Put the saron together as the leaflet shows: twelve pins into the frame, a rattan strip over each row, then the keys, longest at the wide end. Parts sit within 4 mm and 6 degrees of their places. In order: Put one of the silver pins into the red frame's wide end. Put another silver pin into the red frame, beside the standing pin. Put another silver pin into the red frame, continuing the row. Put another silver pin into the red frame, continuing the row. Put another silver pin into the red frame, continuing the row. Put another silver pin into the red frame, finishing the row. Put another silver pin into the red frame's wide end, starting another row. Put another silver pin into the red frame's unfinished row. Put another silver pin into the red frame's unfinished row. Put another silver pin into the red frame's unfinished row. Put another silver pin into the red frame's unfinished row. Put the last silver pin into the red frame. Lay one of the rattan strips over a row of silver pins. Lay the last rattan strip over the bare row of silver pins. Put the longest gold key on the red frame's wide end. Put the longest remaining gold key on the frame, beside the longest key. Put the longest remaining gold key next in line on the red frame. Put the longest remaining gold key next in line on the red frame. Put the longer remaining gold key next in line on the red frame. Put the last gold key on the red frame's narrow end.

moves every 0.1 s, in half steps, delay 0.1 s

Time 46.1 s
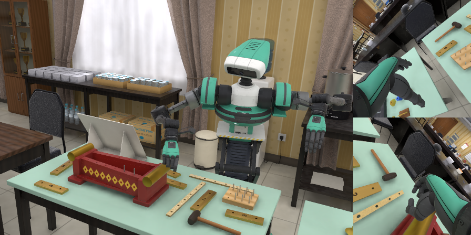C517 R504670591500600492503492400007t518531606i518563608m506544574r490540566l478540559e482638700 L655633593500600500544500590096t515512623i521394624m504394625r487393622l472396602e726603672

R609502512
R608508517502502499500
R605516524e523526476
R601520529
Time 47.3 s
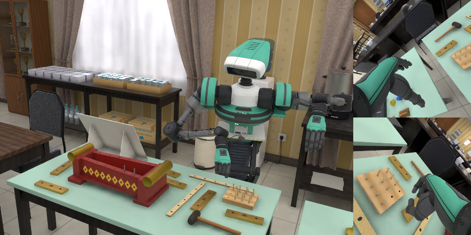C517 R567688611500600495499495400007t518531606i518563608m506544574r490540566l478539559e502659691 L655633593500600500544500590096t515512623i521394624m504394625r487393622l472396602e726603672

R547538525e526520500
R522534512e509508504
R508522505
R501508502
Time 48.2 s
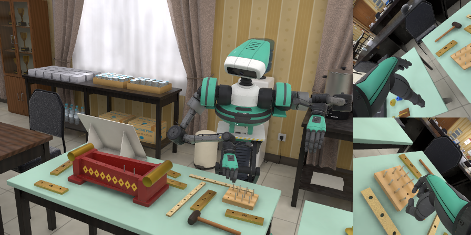C517 R576697616500600496498496400007t517531606i518563608m506544574r490540566l478539559e508664692 L655633593500600500544500590096t515512623i521394624m504394625r487393622l472396602e726603672

R506532501
R503530501
R501526502
R498516501
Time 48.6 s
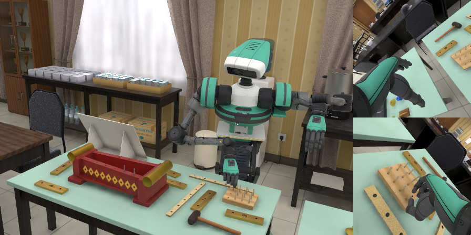C517 R577704616500600496498496400007t517531606i518563608m506544574r490540566l478539559e509666694 L655633593500600500544500590096t515512623i521394624m504394625r487393622l472396602e726603672

hold
R500500500
Rt500502500i500497500
Rt500505500i500495500
hold
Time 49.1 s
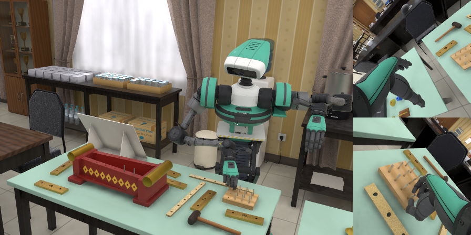C517 R577706616500600496498496400007t518532606i518563608m506544574r490540566l478539559e509666694 L655633593500600500544500590096t515512623i521394624m504394625r487393622l472396602e726603672

Ri501495500
Ri501495500
Ri501495500
Rt500501501i500495500
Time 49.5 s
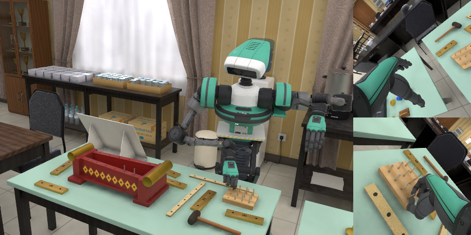C517 R577706616500600496498496400000t518536606i519557608m506544574r490540566l478539559e509666694 L655633593500600500544500590096t515512623i521394624m504394625r487393622l472396602e726603672

Rt500498500i500499499
Rt500501499i500498498m500500499r500500499
Rt501503497i501497497m500500497r500500497l501500497
hold
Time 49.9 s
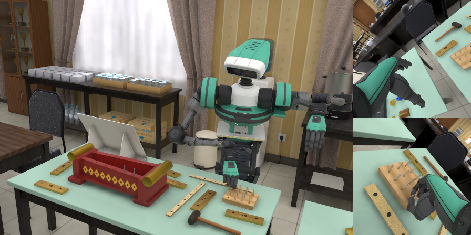C517 R577706616500600496498496400000t517535606i519555608m506544574r490540566l478539559e509666694 L655633593500600500544500590096t515512623i521394624m504394625r487393622l472396602e726603672

Ri500497499m500500497r500500497
Rt500503499m500500497r500500497l501501498
Rm500500497l500501498
Rm500500497r500500497l500500498
